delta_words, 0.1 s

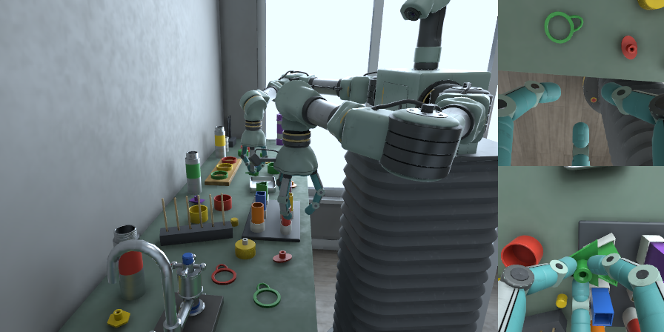R 11 403 1208, -1 100 1, 80 1 -60, 12, tips 0 -13 146, 14 8 146, -12 6 146. L 98 336 716, 0 100 0, -45 0 89, 46, tips 0 31 146, 27 -16 146, -27 -16 146. Base. Camera 546, -1 31 95, 100 2 0

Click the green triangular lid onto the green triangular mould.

R right 29 down 7 near 31 cw 6 tipright 1 close 12t500507497i491495496m509495495 L right 0 close 1t500499500i500500500m500500500 B500500500
